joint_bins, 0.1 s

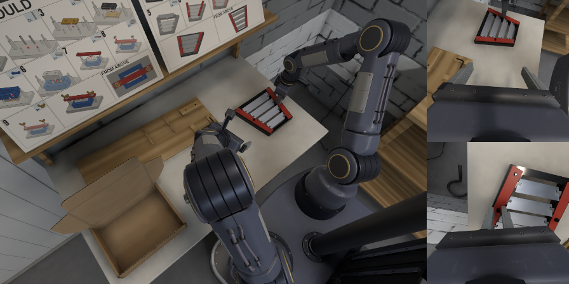R joints 27 32 -1 101 -27 41 160, 424 -408 861, 0 0 -100, -20 98 0, 16. L joints -29 34 -9 116 61 29 65, 399 -74 977, 9 -70 -71, -99 -12 0, 110. Torso joints 528. Base. Camera 146 322 1755, 32 -36 -88, -70 -71 4

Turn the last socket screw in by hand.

134 128 136 128 122 130 89 37 128 128 128 128 128 128 128 255 128 128 128 128
